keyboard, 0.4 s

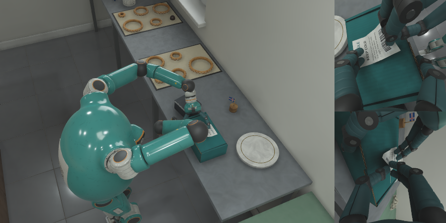R 174 1427 1124, 80 50 33, 46 -86 21, 0, tips 0 -8 145, 12 5 147, -12 6 146. L 179 1457 1166, 21 78 -59, -97 21 -8, 115, tips 0 66 146, 12 -66 147, -12 -67 146. Base. Camera 1548, 1 75 66, 100 -1 0

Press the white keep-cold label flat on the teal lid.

R> a1 k1 j3 thumb 0 -6 2 index 0 7 2 middle 0 5 1 L> x2 middle 0 1 0
